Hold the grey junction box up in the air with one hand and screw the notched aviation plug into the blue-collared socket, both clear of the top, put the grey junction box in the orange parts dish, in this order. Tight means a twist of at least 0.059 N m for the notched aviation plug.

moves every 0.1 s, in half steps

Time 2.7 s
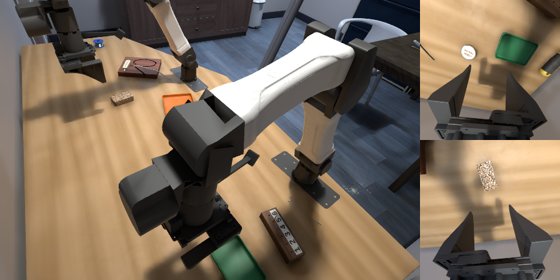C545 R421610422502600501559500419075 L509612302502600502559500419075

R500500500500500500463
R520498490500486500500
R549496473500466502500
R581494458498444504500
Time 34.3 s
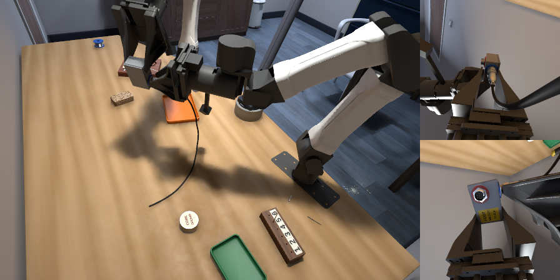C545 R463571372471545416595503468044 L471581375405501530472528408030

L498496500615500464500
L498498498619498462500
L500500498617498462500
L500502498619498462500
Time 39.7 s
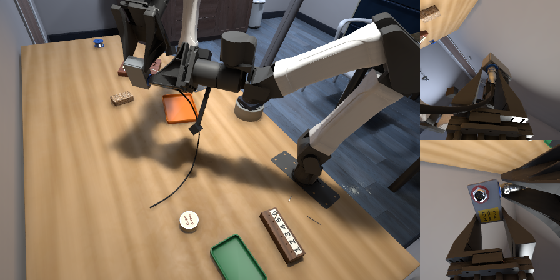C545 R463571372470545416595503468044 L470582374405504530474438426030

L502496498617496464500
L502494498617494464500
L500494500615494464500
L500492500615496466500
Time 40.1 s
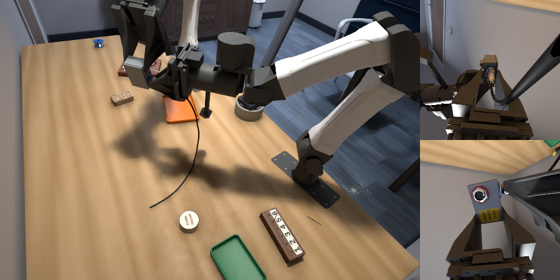C545 R463571372470545416595503468044 L471582374405504530473529408030

L500496498615496466500
L500498498615496464500
L500502498619496462500
L500502498619496462500
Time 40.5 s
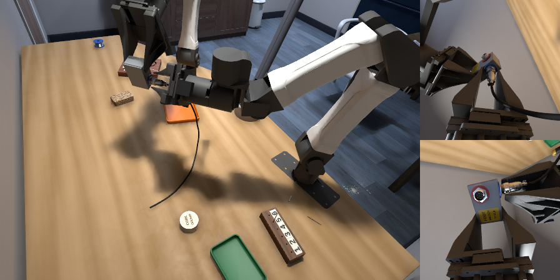C545 R463571372470545416595503468044 L471581374405504530490590458030

L500502498619496462500
L500502498597496470500
L500502500556498483500
hold
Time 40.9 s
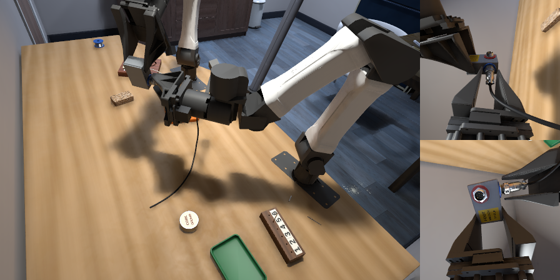C545 R463571372470545416595503468044 L471581374405503530507599511030

L500500498
hold
L502502500500500500485
hold
hold
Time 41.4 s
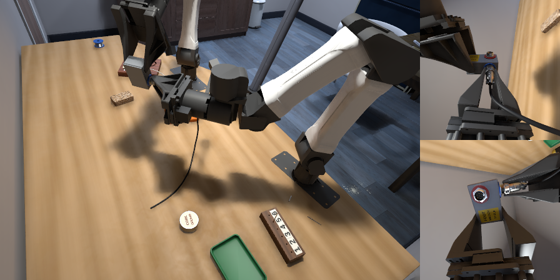C545 R463571372470545416595503468044 L471581374405503530507599512017

L500502500500500500496
L500500500
hold
L500500498480500506500
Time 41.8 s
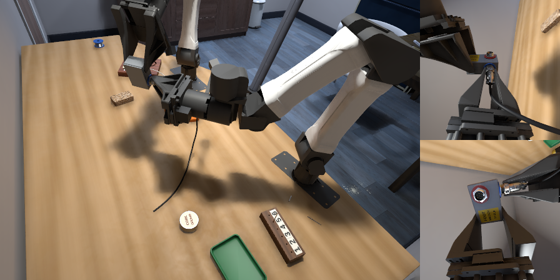C545 R463571372470545416595503468044 L471581374405503530507599511017

L500500500438502521500
L500500502401504532500
L500500500385504536500
L498500498383504536500
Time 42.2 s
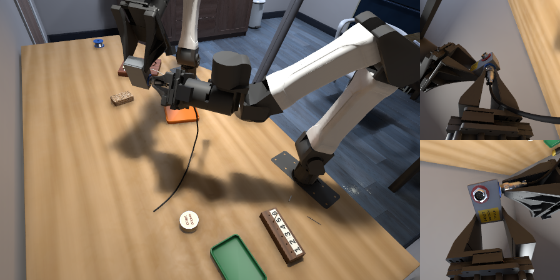C545 R463571372470545416595503468044 L471581374405503531489589456017

L498500498383504536500
L498500498383502536500
L498500498383502538500
L498500498383502538500
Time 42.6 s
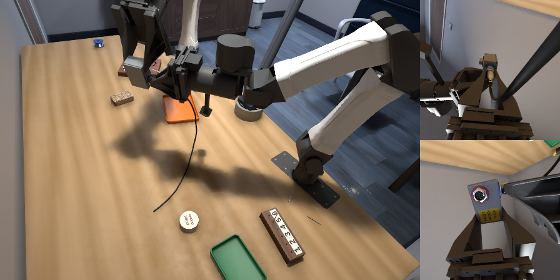C545 R462571372470545416595503468044 L471582374405503531470516406017

L498498498383504536500
L498498498383504536500
L498498498383504538500
L498498498385504538500
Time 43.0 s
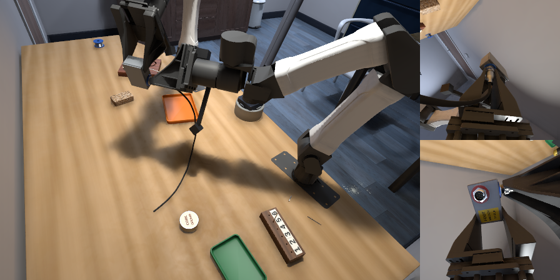C545 R462571372470545416595503468044 L470582374405504530474438426017

L498498498385504538500
L498498500383504538500
L498498500383504538500
L500498500405504532500
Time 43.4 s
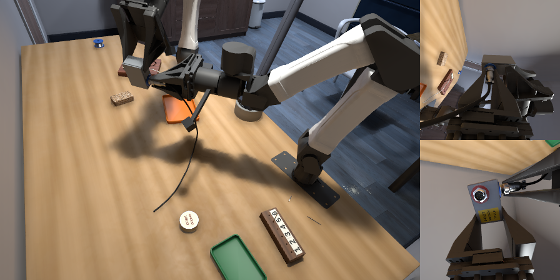C545 R462571372470545416595503468044 L470582373405503530494400494017

L500498502444502519500
hold
hold
hold
L500500502498502502513
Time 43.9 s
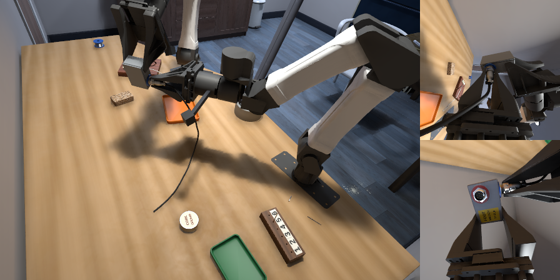C545 R462571372470545416595503468044 L470582374405503530499400509017

hold
L500500502500502500500
L500502500528500491500
L500502500570498477500
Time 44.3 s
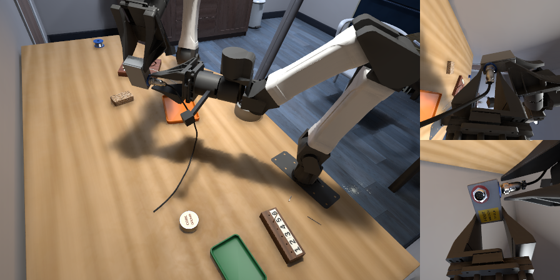C545 R462571372470545416595503468044 L470582374405503531498400503030

L502496502601496468500
L502492502613496464500
L500496500615496464500
L500498498613496464500
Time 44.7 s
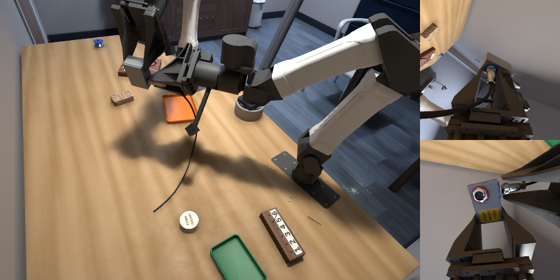C545 R462571372470545416595503468044 L470582374405503530477427436030

L502498500615496464500
L502494500615496464500
L500494500615496464500
L500494500615496464500
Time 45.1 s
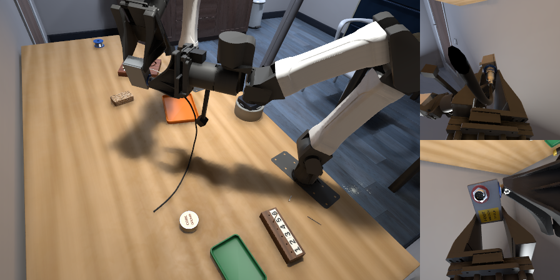C545 R462571372470545416595503468044 L470582374405504530469491405030

L500496500615496464500
L500498500617496464500
L500498498617496464500
L500502498617496462500
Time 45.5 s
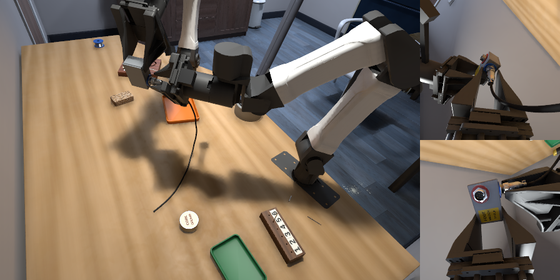C545 R462571372470545416595503468044 L470581374405503530482575436030

L500502498617496462500
L500502498617496464500
L500502498589498472500
L500502498546500485500
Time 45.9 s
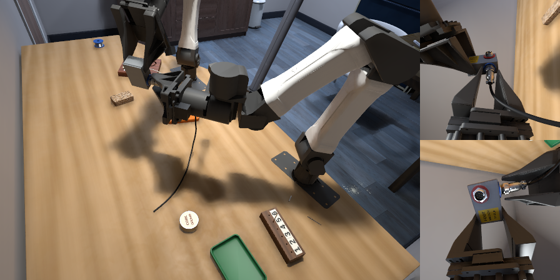C545 R463571372470545416595503468044 L470581374405503530505600506030

hold
L500502500502500500500
hold
L500502498500500500483
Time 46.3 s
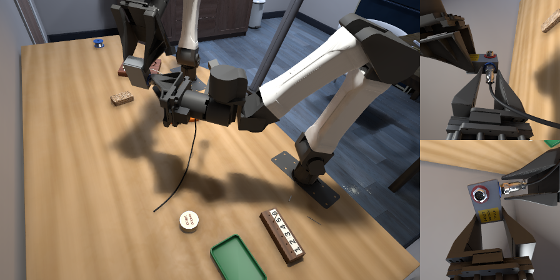C545 R463571372470545416595503468044 L470581374405503530507599512030

hold
hold
L502502500500500500493
hold
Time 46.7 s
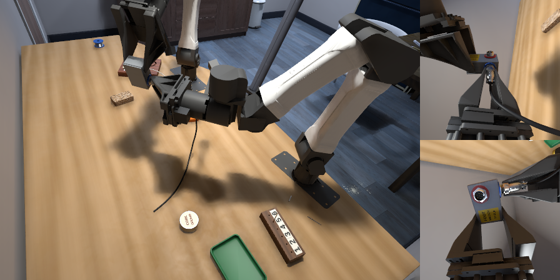C545 R463571372470545416595503468044 L470581374405503530507599511017

L500502500472500509500
L500500502428502523500
L500500500395502534500
L500500500381502538500
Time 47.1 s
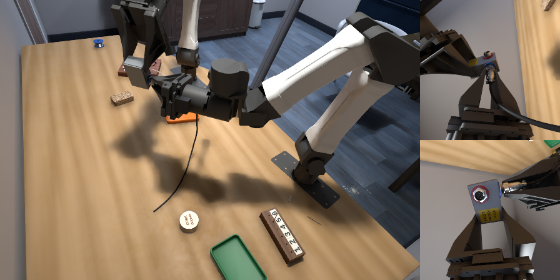C545 R463571372470545416595503468044 L470581374405502531493596472017

L498500498381502536500
L498500498381502536500
L498500498381502536500
L498500500381502538500
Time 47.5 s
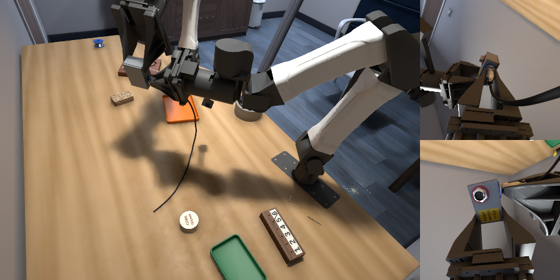C545 R462571372470545416595504468044 L470581374405502531473541413017

L498500498381502538500
L498500500381502538500
L500500500395502532500
L500500500419502526500
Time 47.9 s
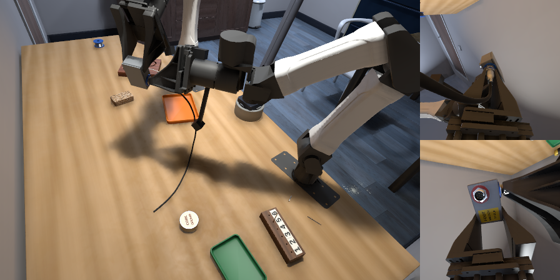C545 R462571372469545416594504467044 L470581374405503530471461412017

L500498500444502517500
L500498502464502513500
L500500502474502509500
L500500502478502508500
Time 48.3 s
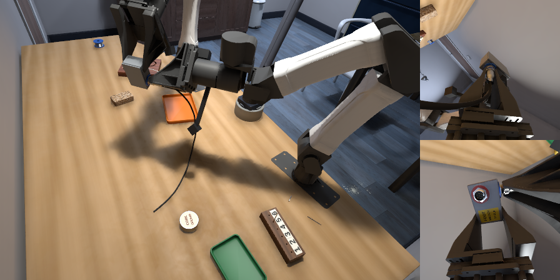C545 R462571372469544416594503467044 L470581374405503530475436427017

L500500502478502506500
L500500502478502506500
L500500502478502506500
L500500502480502508500
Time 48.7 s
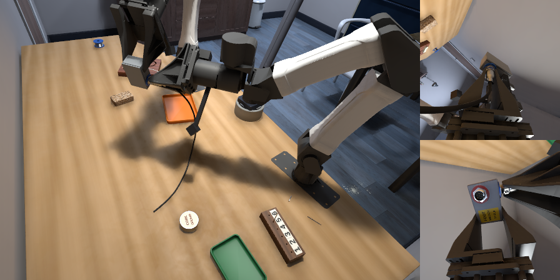C545 R462571372469544416594503467044 L470581374405503530478426436017

L500500502478502508500
L500500502478502506500
L500502502478502506500
R500500500500500500500 L500500500502500500500
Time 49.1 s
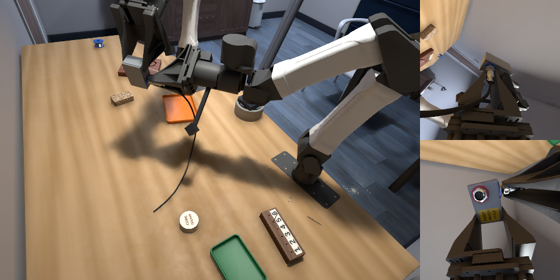C545 R462571372469544416594503467044 L470581374405502530481418445017

hold
L500500502506500498500
hold
hold
L500496498488500504500
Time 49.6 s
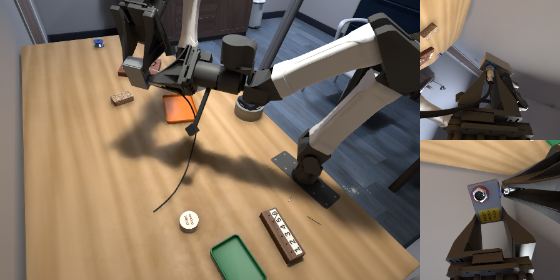C545 R462571372469545416594503467044 L470582374405503530480420443017

L500496498476500508500
L498496498468500511500
L498496498464500513500
L498498498464500513504
